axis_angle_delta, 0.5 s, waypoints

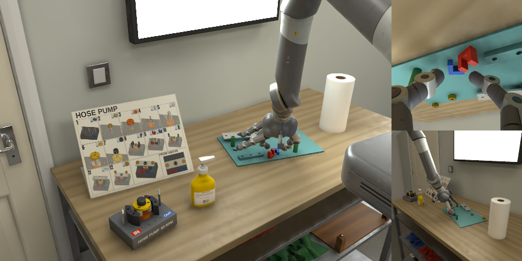R 611 -36 875, 39 -26 -88, 58 81 2, 37, tips 0 -31 176, 30 125 157, 0 29 178, -30 119 162. Base. Camera -308 716 1535, 80 -38 -46, -44 -90 -1

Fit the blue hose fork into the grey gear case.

position: 0.0 0.1 -1.4; rotation: 0.50 -0.40 0.77 0.2; gripper: 3.7; thumb: 0.0 0.0 0.0; index: 0.0 0.0 0.0; middle: 0.0 0.0 0.0; ring: 0.0 0.6 -0.6
base: 0.0 0.0 0.0
